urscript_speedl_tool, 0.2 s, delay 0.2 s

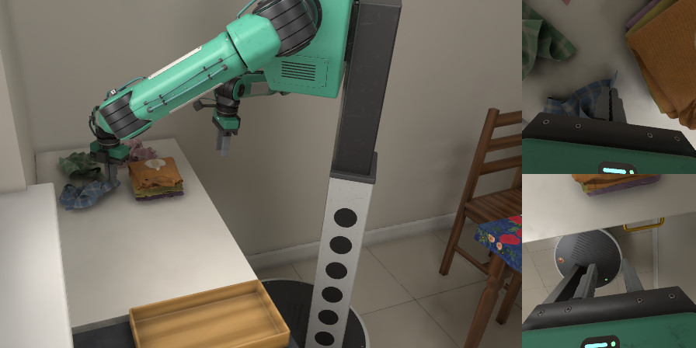R -78 720 1437, -9 100 -4, -39 0 92, 40. L -414 810 1365, -1 100 -1, 93 1 -36, 2. Base. Camera 1633, 3 49 87, 100 -7 0

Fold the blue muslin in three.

speedl(in_tool([0.000, 0.000, 0.000, 0.00, 0.00, 0.00]), a=5) # right
rq_move(163) # right
speedl(in_tool([-0.067, 0.009, -0.152, 0.11, -0.03, -0.16]), a=5) # left
rq_move(254) # left
set_base([0.000, 0.000, 0.00])
